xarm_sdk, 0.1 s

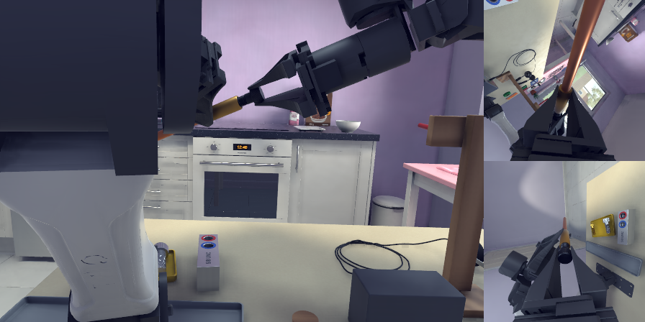R 307 176 296, 22 89 -40, 14 -43 -89, 23. L 321 258 260, 64 -65 -40, 64 17 75, 21. Camera -198 197 288, 98 0 -19, 1 -100 3
right.set_servo_cartesian([306.7, 176.5, 296.0, -113.9, -12.4, -8.2])
right.set_gripper_position(261)
left.set_servo_cartesian([320.8, 258.0, 260.0, 118.4, 31.9, 60.6])
left.set_gripper_position(241)

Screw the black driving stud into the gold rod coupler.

right.set_servo_cartesian([306.8, 176.4, 295.9, -113.8, -12.0, -8.4])
right.set_gripper_position(147)
left.set_gripper_position(128)
